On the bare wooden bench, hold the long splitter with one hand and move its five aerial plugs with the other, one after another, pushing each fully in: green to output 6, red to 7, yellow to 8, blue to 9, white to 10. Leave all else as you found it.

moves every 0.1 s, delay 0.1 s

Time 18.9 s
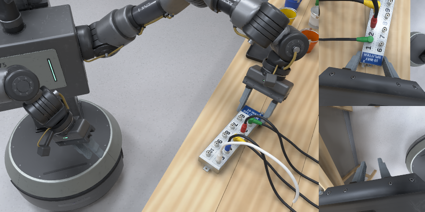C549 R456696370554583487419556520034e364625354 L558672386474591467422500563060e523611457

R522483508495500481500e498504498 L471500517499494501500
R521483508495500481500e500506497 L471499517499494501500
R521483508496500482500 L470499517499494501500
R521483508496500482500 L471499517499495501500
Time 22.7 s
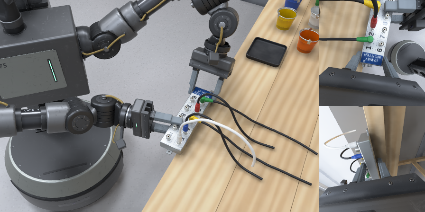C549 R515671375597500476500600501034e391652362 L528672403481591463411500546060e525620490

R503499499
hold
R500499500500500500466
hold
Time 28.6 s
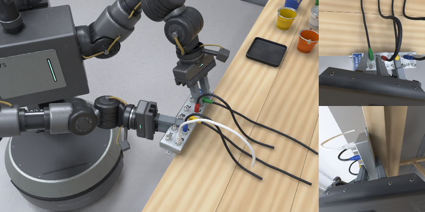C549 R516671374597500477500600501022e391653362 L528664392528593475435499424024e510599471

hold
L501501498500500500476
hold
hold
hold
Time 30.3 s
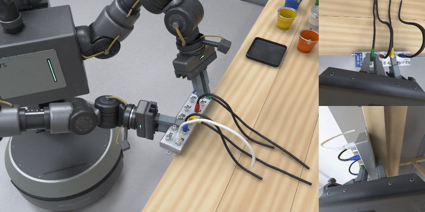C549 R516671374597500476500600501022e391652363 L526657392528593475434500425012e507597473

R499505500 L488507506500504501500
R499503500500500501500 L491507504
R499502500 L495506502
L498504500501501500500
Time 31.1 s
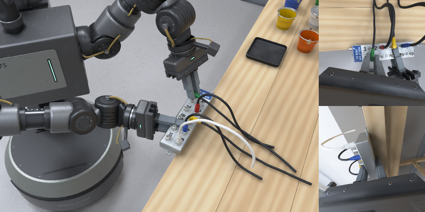C549 R516671374597500476500600501022e391651363 L522661395526593474430499429012e509598475

R500502501
hold
L499499501
hold
L499499501
hold
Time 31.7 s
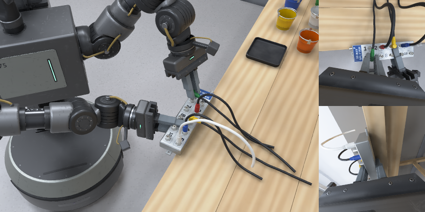C549 R516671374597500476500600501022e391651363 L521661395526593474430499429012e509598476

hold
L500501500
L501503500
L501505500
L500506500
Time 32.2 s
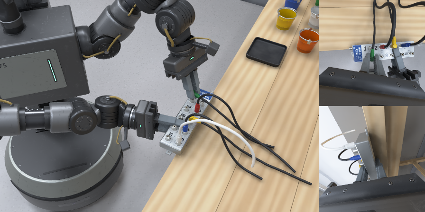C549 R516671374597500476500600501022e391651363 L521662395526593474430499429012e509598475

R500500501500499500500 L500508500
R500499501 L500510500501500501500
R500497501500499500500 L500512500502500502500
R500496501 L500512500502500502500
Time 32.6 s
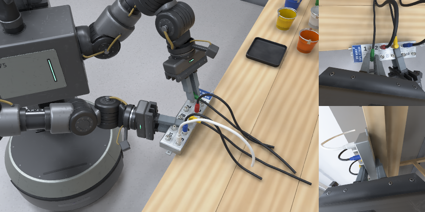C549 R516671374597499476501600500022e392652363 L521664395526593474430500429012e510599475

R500495501500499500500 L500509500
R500496501
R500499500501499501500 L500504500501500501500
R500501500501499502500 L500499500500500500500
R500502500 L500498500499500499500
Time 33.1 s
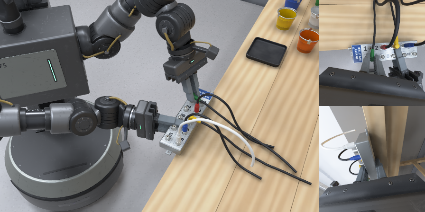C549 R516671374597500476500600500022e391652363 L521664395526593474430500428012e510599475

hold
hold
L500499500500500500510
L500499500500500500507
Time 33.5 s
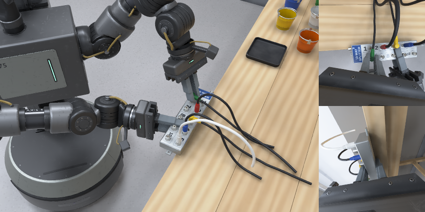C549 R516671374597500476500600501022e391652363 L521664395526593474430500429012e510599475

hold
hold
L500498500
L499490500500502500500
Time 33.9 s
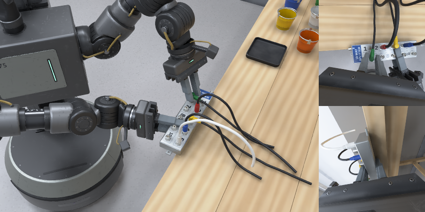C549 R516671374597500476500600501022e391652363 L521663395527593474430500429019e510598475

L497483499500504500500
R500503500501500502500 L495486488499504499500
R500505500 L495495477497503498500
R500506500501500502500 L500504476497503497500
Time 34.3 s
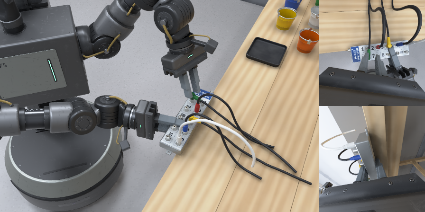C549 R516671374597500476500600501022e391652363 L520658390527592471426500432019e507596473

R500508500 L507509481496503497500
R500509500502500503500 L510513488
R500510500502500504500 L508513492e512510492
L504508495e509508494
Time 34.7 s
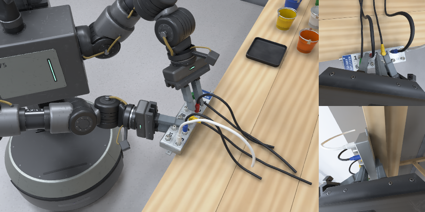C549 R516671374597500476500600501022e391652362 L523662384528590467425499434019e511599469

hold
hold
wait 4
L502501499
hold
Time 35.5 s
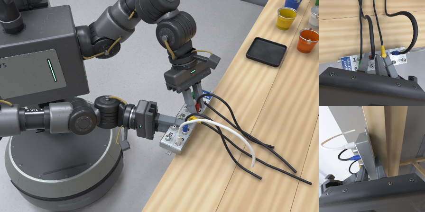C549 R516671374597500476500600501022e391652363 L523663384528590467425499434019e512600468

hold
L501501499
hold
L501501499500500500481
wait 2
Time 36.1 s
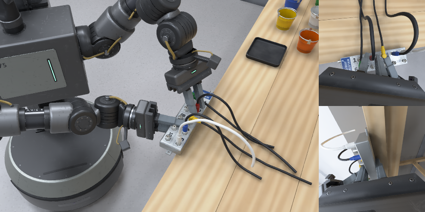C549 R516671374597500476500600501022e391652363 L523663384528590467425499434014e512600468

hold
hold
L501497499
L501494499
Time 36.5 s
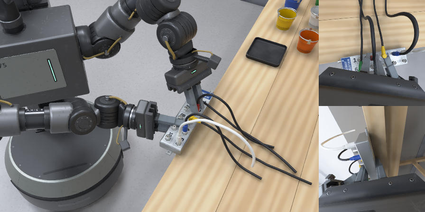C549 R516671374597500476500600501022e391652362 L523663384528590467425499434012e512600468

L500489499
L500484500
L500484500
L500493500
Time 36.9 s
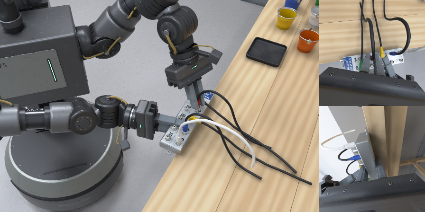C549 R516671374597500476500600501022e392652363 L523658384528590466425499434012e509598469

R500509500 L497498501500501500500
R500508500501499503500 L492500504500503500500
R500506500501499502500 L488503506500504500500
R500505500 L487505507501504500500
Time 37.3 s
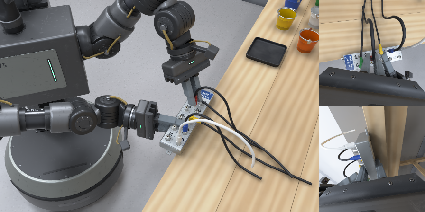C549 R516671374597500476500600501022e391652363 L520657386527590465422499437012e509598471

R500503500501499502500 L490506505501503500500
R499502500500499501500 L494506503500502500500
L497505501
L499503501
